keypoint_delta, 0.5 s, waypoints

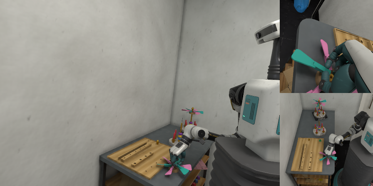R 261 509 879, 2 100 -4, -89 0 -46, 0, tips 18 35 106, 19 55 108, 6 45 63, -10 43 56, -22 41 51. Base. Camera 545, 1 12 99, 100 -9 0

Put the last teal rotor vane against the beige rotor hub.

R500505500497500499505500503t501506498i501494497m500500501r501499501l500500500 B500500500
